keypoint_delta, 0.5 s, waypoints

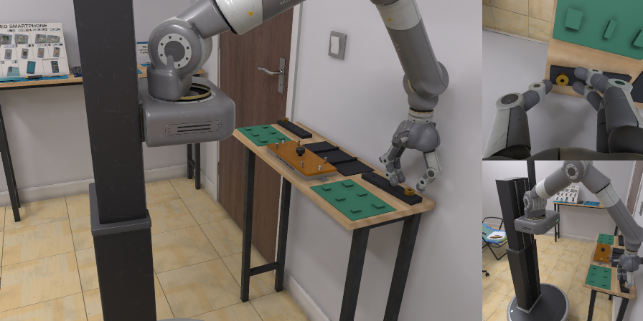R 481 516 1071, 7 100 4, -56 1 83, 38, tips 0 -32 176, 30 30 178, 0 29 178, -30 121 161. Base. Camera 1427, 1 40 91, 100 -3 0

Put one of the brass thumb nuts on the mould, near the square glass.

R501524499497501503502500495t500501500i500499500m500499500r500504496
